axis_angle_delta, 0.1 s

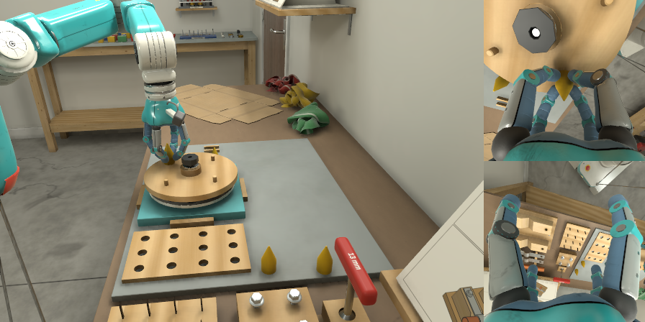R 404 -110 321, 0 0 -100, 0 100 0, 126, tips 0 -73 123, 72 0 123, 0 72 123, -72 0 123. L 298 400 89, 0 0 -100, 16 -99 0, 19, tips 0 16 122, 16 0 122, 0 -17 122, -17 0 122. Base. Camera 732 -188 425, -37 82 -45, 92 40 -2

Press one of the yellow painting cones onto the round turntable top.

right position: 0.0 0.0 0.0
left position: 0.0 0.0 0.0; rotation: 0.01 -0.99 0.13 0.1; gripper: 0.4; thumb: 0.0 -0.5 -0.2; index: -0.8 0.0 -0.4; middle: 0.0 0.8 -0.3; ring: 0.7 0.0 -0.3
base: 0.0 0.0 0.0
